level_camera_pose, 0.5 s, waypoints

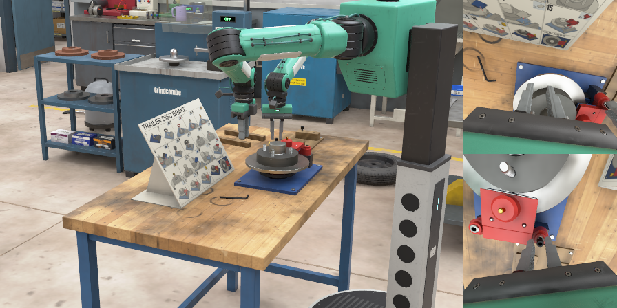R 175 692 2397, 1 100 0, -100 1 6, 19. L 46 640 2235, 0 100 0, 41 0 91, 24. Base. Camera 806, 0 30 95, 100 0 0
R544673849501600500400501506019 L512660809500600500541500591024 B500500500

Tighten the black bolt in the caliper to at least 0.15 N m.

R544674849500600500450500414019 L511660809
